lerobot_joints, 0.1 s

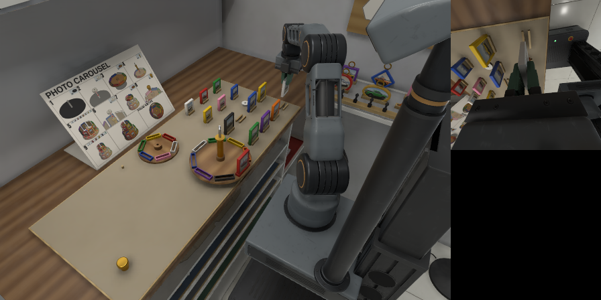R joints 57 31 79 0 69 32, 346 -436 147, 0 -1 -100, -100 -2 0, 9. Torso joints 443. Base. Camera -9 590 770, 39 -61 -69, -85 -53 -1
{"j1.pos": 56.7, "j2.pos": 30.8, "j3.pos": 79.4, "j4.pos": 0.0, "j5.pos": 69.3, "j6.pos": 32.0, "grip.pos": 10, "t1.pos": 443.3, "forward.pos": 0.0, "left.pos": 0.0, "turn_left.pos": 0.0}

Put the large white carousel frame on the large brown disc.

{"j1.pos": 53.8, "j2.pos": 26.6, "j3.pos": 83.1, "j4.pos": 0.0, "j5.pos": 70.2, "j6.pos": 21.9, "grip.pos": 0, "t1.pos": 443.3, "forward.pos": 0.0, "left.pos": 0.0, "turn_left.pos": 0.0}
